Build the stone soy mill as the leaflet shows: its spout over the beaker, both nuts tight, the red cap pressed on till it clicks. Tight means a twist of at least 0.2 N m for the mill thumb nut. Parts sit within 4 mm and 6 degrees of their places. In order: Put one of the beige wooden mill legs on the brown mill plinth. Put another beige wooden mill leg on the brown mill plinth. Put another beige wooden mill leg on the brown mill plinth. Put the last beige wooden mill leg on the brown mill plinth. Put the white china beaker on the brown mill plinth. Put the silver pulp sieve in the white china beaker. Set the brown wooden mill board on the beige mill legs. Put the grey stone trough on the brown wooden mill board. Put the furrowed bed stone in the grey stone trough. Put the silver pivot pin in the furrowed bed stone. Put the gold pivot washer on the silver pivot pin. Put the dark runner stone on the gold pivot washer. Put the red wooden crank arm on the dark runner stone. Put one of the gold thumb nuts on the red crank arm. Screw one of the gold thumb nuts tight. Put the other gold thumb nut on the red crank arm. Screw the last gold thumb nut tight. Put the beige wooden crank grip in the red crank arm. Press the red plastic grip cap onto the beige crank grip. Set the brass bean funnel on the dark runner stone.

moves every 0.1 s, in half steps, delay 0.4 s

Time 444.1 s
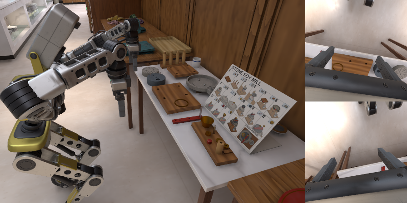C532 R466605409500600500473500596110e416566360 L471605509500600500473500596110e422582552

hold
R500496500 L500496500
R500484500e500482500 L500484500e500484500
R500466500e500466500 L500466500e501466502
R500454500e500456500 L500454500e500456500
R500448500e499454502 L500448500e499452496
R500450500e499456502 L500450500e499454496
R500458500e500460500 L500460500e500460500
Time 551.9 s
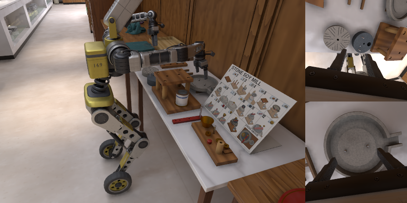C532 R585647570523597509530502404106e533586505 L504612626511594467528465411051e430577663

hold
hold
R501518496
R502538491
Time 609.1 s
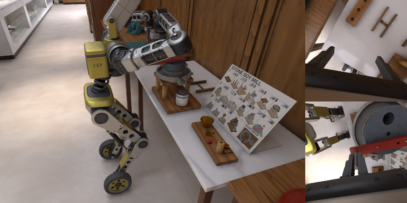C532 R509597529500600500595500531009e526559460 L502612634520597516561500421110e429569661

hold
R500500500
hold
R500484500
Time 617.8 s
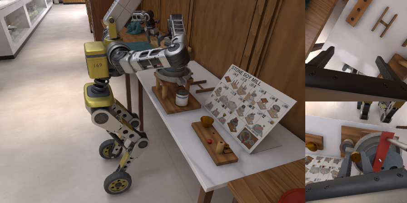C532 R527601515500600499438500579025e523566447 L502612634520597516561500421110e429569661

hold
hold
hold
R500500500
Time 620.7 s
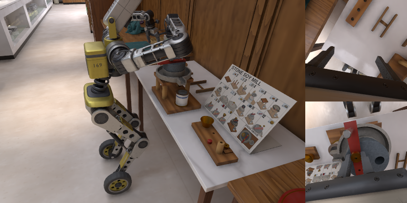C532 R524604533500600500474500597025e528561462 L502612634520597516561500421110e429569661

R502504499498608501500e485474500
R502504499498608501500
R500504500498610501500
R500504500500610500500e482472501
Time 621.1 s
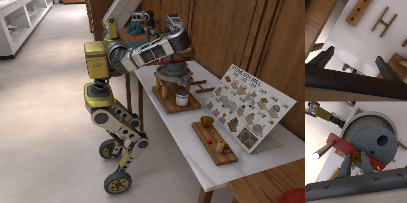C532 R524604533500600501553500585025e525556461 L502612634520597516561500421110e429569661

R500504500500608500500
R500502500498608501500
R500502500498608501500e479472506
R500502500500608500500
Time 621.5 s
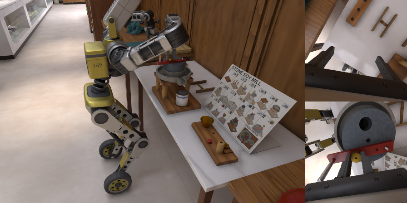C532 R524604533500600500596500529025e522551461 L502612634520597516561500421110e429569661

R500502500500608500500e475468507
R500502500500608500500
R500502500500608500500
R500502500498608501500
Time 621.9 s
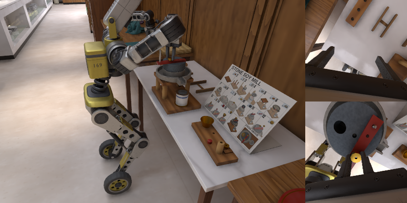C532 R524604533500600501581500441025e518544461 L502612634520597516561500421110e429569661

R500502500498608501500
R500502500500606500500e484482510
R500502500500606500500e495494505
R500502500498608501500e501500504
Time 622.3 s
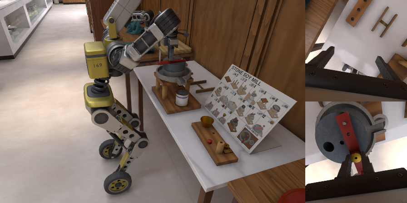C532 R524604533500600501512501401025e512538463 L502612634520597516561500421110e429569661

R500502500498600501500e499498504
R500502500500562500500
hold
hold
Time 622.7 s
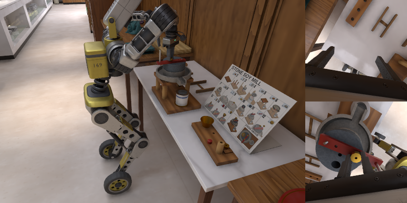C532 R524604533500600501444501417025e509534464 L502612634520597516561500421110e429569661

R500502500498500501500
hold
R502502499500500500514
R502502499500500500511
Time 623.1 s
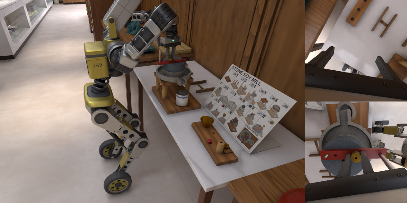C532 R524604534500600501412501453025e508534464 L502612634520597516561500421110e429569661

hold
hold
R500500500500490500500
R500500500500452500500
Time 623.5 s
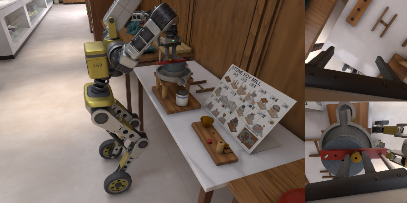C532 R524604533500600500412501453037e508534465 L502612634520597516561500421110e429569661

R500500500500412500500
R500500500500392500500
R499500498500390500500
R499500498500390500500e523528494
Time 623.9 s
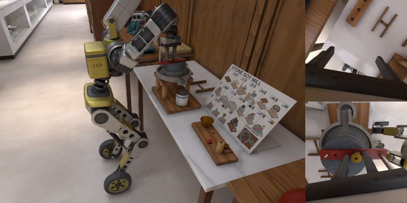C532 R524604534500600500416500446036e509534465 L502612634520597516561500421110e429569661

R500500500500388500500
R500500500500388500500
R500500500500390500500
R500500500500390500500e516524498
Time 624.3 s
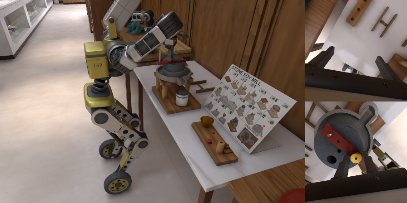C532 R524604533500600500480500402036e515541462 L502612634520597516561500421110e429569661

R502500499500390500500
R500500500500390500500
R500502500500390500500e515522500
R500502500500390500500
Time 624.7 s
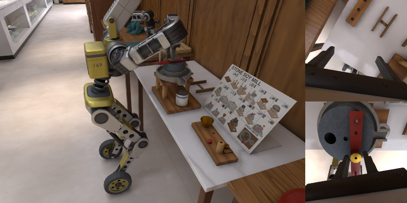C532 R524604533500600500560500420036e520547461 L502612634520597516561500421110e429569661

R500500500500388500500
R502500499500388500500
R502500501500390500500e511520503
R501500502500390500500
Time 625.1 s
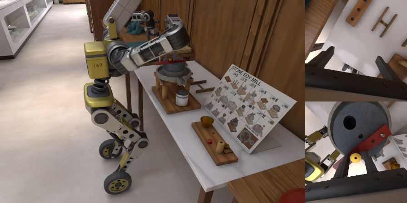C532 R524604533500600500600500492036e523553461 L502612634520597516561500421110e429569661

R498500501500390500500
R500502500500390500500
R500500500500388500500e510518506
R500500500498388501500
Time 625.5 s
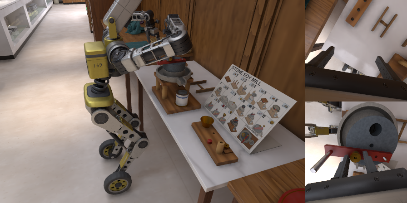C532 R525604533500600500579500561036e526558462 L502612634520597516561500421110e429569661

R498500501500390500500
R498502501500390500500e508520506
R500500500500388500500e501502502
R500500500500388500500e499496502
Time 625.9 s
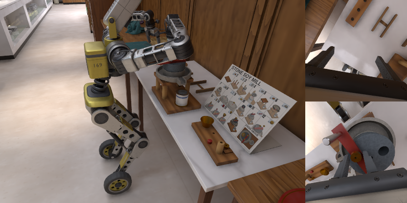C532 R525604533500600500506500600036e529563463 L502612634520597516561500421110e429569661

R500500500500398500500
R500500500500436500500
R500500500500478500464
hold
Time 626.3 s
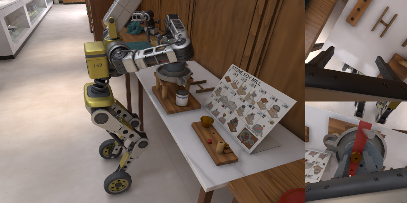C532 R524604534500600500429500571036e531566464 L502612634520597516561500421110e429569661

R500500500
hold
R500500500500508500500
R500500500500546500500
